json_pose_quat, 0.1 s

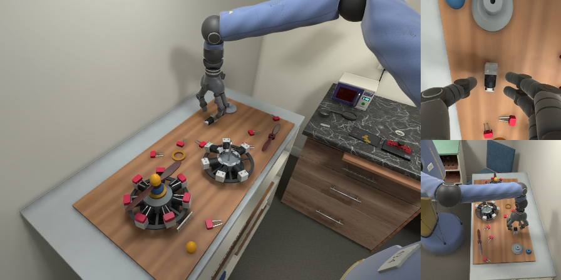R 877 -326 75, -1 -1 -100, -99 -15 1, 52, tips 0 -38 177, 15 37 178, -15 37 178. Base. Camera 249 268 672, 54 -51 -66, -66 -75 4
{"arm": {"position": [0.877, -0.326, 0.075], "rotation": [0.004, 0.760, -0.650, 0.000], "gripper": 0.052, "thumb": [0.000, -0.038, 0.177], "index": [0.015, 0.037, 0.178], "middle": [-0.015, 0.037, 0.178]}, "base": [0.000, 0.000, 0.000]}

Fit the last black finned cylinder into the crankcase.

{"arm": {"rotation": [0.002, 0.760, -0.650, 0.001], "thumb": [0.000, -0.036, 0.177], "index": [0.015, 0.034, 0.178], "middle": [-0.015, 0.035, 0.178]}}
